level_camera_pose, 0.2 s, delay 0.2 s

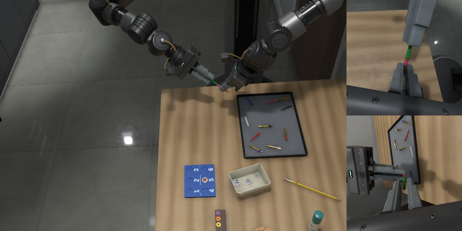R 27 958 989, 76 57 -30, -62 78 -9, 13. L 79 985 970, -53 82 21, 37 0 93, 6. Camera 1106, -8 75 65, 99 10 0
R507740497576557470438578491013 L520746492447582521537500593006

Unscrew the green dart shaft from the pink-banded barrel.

R507740497576557470438578491000 L520746492447582521537500593000
